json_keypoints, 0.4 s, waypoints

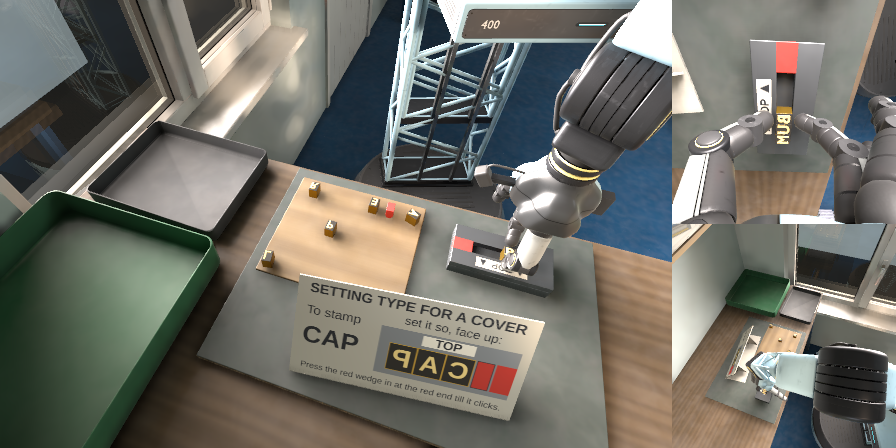R 611 -92 65, 0 0 -100, -93 36 0, 25, tips 0 -25 176, 30 106 170, 0 23 178, -30 114 166. Camera 928 -388 568, -59 3 -81, 3 100 1
{"arm": {"points": [611.1, -91.7, 185.2, 632.6, -99.9, 65.3, 590.1, -83.7, 65.2], "thumb": [0.0, -25.3, 175.8], "index": [30.3, 105.5, 170.4], "middle": [0.0, 23.4, 177.7], "ring": [-30.3, 113.8, 166.2]}}

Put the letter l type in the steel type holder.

{"arm": {"points": [611.1, -91.6, 202.1, 633.9, -100.3, 82.1, 588.9, -83.2, 82.0], "thumb": [0.0, -26.6, 175.8], "index": [30.3, 123.7, 157.6], "middle": [0.0, 24.7, 177.7], "ring": [-30.3, 119.8, 161.4]}}
